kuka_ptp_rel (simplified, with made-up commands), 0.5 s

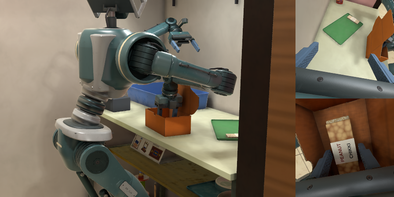R joints 72 17 -94 117 67 -78 17, 304 44 782, 2 21 -98, 100 -10 0, 58. L joints 87 40 -51 40 116 -107 -76, 577 296 1068, 0 -82 -58, -100 0 0, 110. Torso joints 313. Base. Camera -660 -1556 1231, 47 86 -18, 88 -48 0

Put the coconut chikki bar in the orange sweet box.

R: PTP_REL {A1 4.75, A2 1.97, A3 5.60, A4 5.94, A5 6.97, A6 -4.93, A7 2.37}
